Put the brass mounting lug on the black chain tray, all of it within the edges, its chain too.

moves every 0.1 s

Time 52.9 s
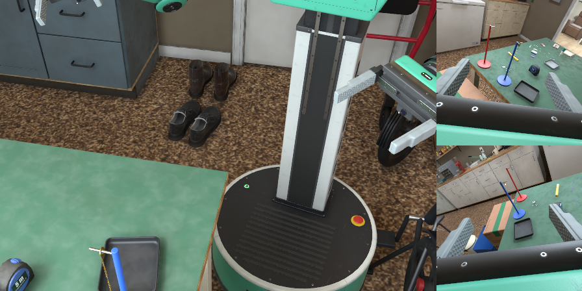C542 R427613472514517402404528491110e465656588 L551616390414517451450490586110e691615428

R501499501500500500460 L501499501
R503500496501500500460
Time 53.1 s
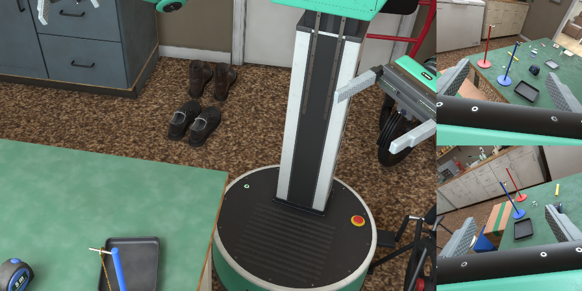C542 R427613472514517403404528491089e465656588 L552616390414517451450490586110e691615428

R506502488502501501460
R509504477503502502460
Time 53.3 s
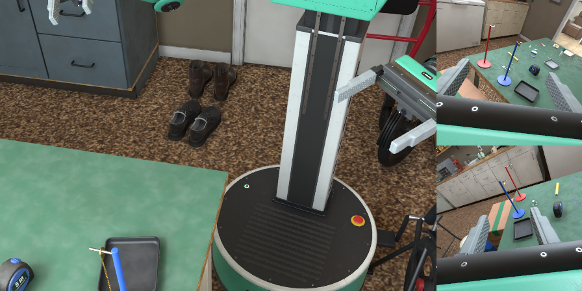C542 R428614468513519403404528493049e463656587 L552616390414517451450490586110e691614428

R514507466505502503460
R517508458506503504476
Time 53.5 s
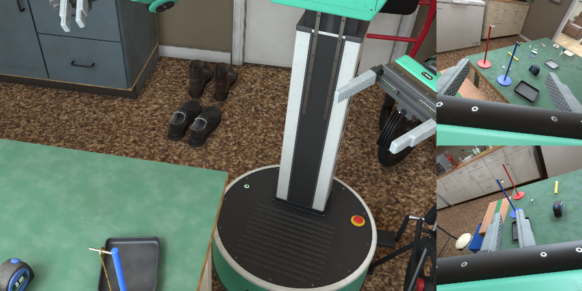C542 R431616460511523403403526495015e458655585 L552616390414517451450490586110e691614428

R519508454507503504500
R520509453507503504500
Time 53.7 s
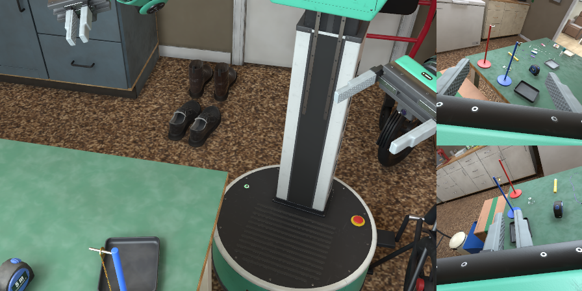C542 R435618449508529405403523499015e451654579 L552616390414517451450490586110e691615428

R520509452507503504500
R521509452507503504500e478506445
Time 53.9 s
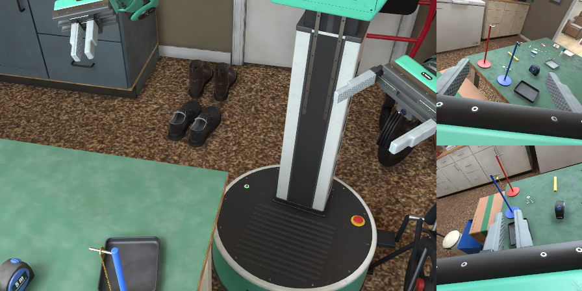C542 R439620439505533406402520502015e445653570 L551616390414517451450490586110e691615428

R521509452508504504500
R520509452508504504500
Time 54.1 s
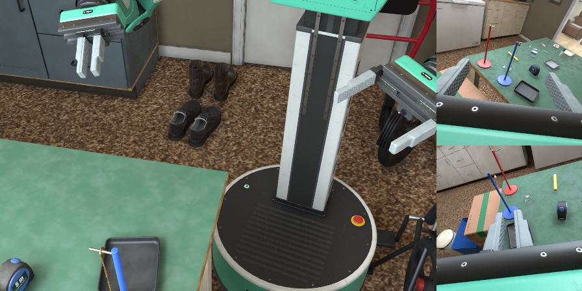C542 R443622429501539408402517506015e441655558 L551616390414517451449490586110e691615428

R520508453507503504500
R521508453507503504500
